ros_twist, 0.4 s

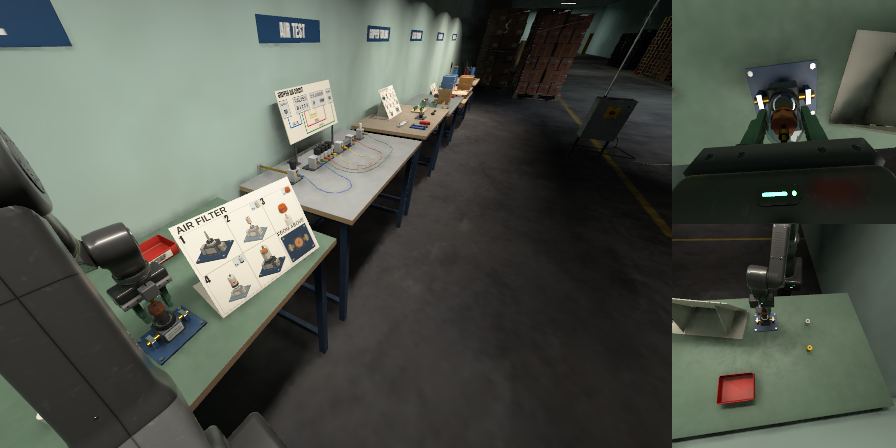R 506 -94 106, -1 0 -100, 15 -99 0, 47. Base. Camera -113 -69 677, 51 -63 -58, -77 -63 0

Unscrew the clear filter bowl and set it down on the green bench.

twist: {linear: {x: 0.000, y: 0.000, z: 0.000}, angular: {x: 0.00, y: 0.00, z: 0.73}}
gripper: {position: 0.037}
cmd_vel: {linear: {x: 0.000, y: 0.000}, angular: {z: 0.000}}
